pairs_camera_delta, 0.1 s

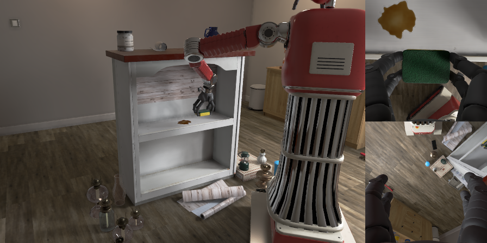R 695 -632 1595, -1 95 32, -97 -9 22, 126, tips 18 -74 147, 18 74 147, -18 74 147, -18 -74 147. L 129 -61 1849, -14 84 52, 87 -14 46, 73, tips 18 44 147, 18 -44 146, -18 -45 147, -18 45 146. Camera 1082, 1 -95 -32

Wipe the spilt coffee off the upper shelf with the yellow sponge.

R: position x=+0 y=+0 z=+0 | L: position x=-26 y=+6 z=+49 rotation rx=-0.6 ry=+0.1 rz=-0.4 grip=-3 thumb thumb_x=+0 thumb_y=-1 thumb_z=+0 index index_x=+0 index_y=+1 index_z=+0 middle middle_x=+0 middle_y=+2 middle_z=+0 ring ring_x=+0 ring_y=-2 ring_z=+0
